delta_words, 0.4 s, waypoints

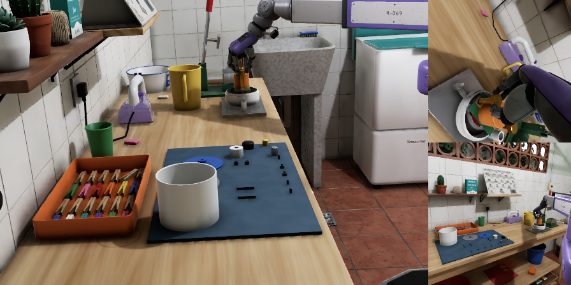R 75 367 1859, 1 96 27, -97 7 -21, 16, tips 14 31 122, 24 63 123, 6 62 123, -8 30 73, -16 31 64. Base. Camera 513, -2 32 95, 100 6 0

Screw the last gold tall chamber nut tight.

R left 2 away 1 tipaway 1 cw 44 close 15t502509497i499495499m500496498r500499497l500500496 B500500500
